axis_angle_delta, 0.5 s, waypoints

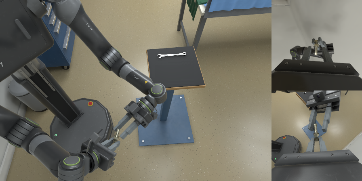R 548 32 157, -7 70 -71, 97 20 11, 16. L 543 73 180, -7 -99 -16, 90 -13 42, 38. Camera 751 -19 824, -38 35 -86, 74 67 -5

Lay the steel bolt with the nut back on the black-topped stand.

right position: 0.0 0.0 0.0; gripper: 0.0
left position: -0.1 0.0 0.0; rotation: -0.59 0.81 0.00 0.5; gripper: 0.0
